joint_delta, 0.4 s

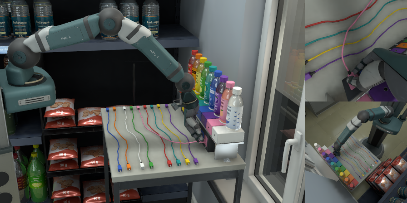R joints 28 63 72 27 -118, 629 -347 44, 19 -71 -68, 17 71 -69, 2, tips 20 36 124, 17 61 125, 7 45 62. Torso joints 733. Base. Camera -174 -1384 752, 45 80 -39, 87 -48 1

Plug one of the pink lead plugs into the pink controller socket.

R498418627442541506t498494500i500503500m500499504 B500500500
